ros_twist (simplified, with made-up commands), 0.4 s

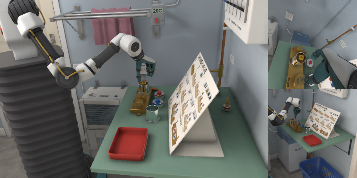R 498 -317 141, 0 0 -100, 91 42 0, 73, tips 15 3 125, 24 90 126, 7 91 126, -10 41 66, -21 39 59. Base. Camera 28 -1309 592, 34 84 -43, 91 -41 -7

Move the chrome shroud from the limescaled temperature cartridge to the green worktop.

twist: {linear: {x: 0.034, y: 0.107, z: -0.061}, angular: {x: 0.00, y: 0.00, z: 0.00}}
gripper: {position: 0.073}
thumb: {thumb_x: 0.000, thumb_y: 0.000, thumb_z: 0.000}
index: {index_x: 0.000, index_y: 0.000, index_z: 0.000}
middle: {middle_x: 0.000, middle_y: 0.000, middle_z: 0.000}
ring: {ring_x: 0.000, ring_y: 0.000, ring_z: 0.000}
little: {little_x: 0.000, little_y: 0.000, little_z: 0.000}
cmd_vel: {linear: {x: 0.000, y: 0.000}, angular: {z: 0.000}}
